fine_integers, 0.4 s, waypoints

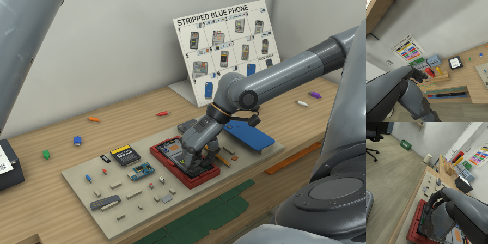R 406 -275 38, -2 0 -100, 60 80 -1, 0, tips 17 36 108, 25 55 109, 6 44 67, -13 42 60. L 517 194 447, 0 0 -100, -100 0 0, 96, tips 17 13 122, 29 -106 123, 6 -107 125, -18 -107 121. Base. Camera 125 413 662, 36 -76 -55, -90 -43 1
40637,-27454,3826,-9858,-29623,40,0,1687,3633,10789,2465,5511,10935,560,4395,6725,-1339,4185,6006,51713,19377,44654,22214,-22215,-2,9600,1685,1262,12196,2906,-10596,12350,560,-10688,12460,-1799,-10704,12098,0,0,0

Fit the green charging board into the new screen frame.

40598,-27417,3422,-9860,-29596,13,10,1799,4112,10591,2466,5109,10721,560,4392,6769,-1317,4106,6074,51677,19400,44660,22209,-22214,6,9600,1684,1262,12196,2906,-10596,12350,560,-10688,12460,-1800,-10704,12098,0,-2,-2
